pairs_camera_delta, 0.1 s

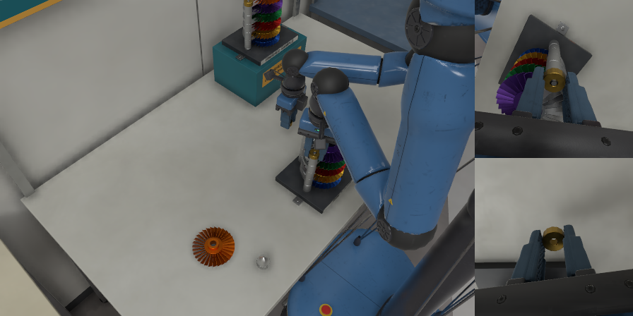R 157 -116 1282, 0 62 78, 55 -65 51, 26. L 197 -16 1050, 1 62 79, -93 -29 24, 26. Base. Camera 1004, -1 -62 -78

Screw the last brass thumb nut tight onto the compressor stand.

R: position x=+0 y=+0 z=-1 grip=-26 | L: position x=+0 y=+2 z=-1 rotation rx=+0.2 ry=+17.4 rz=+21.9 grip=-26 | base forward=+0 left=+0 turn_left=+0.0
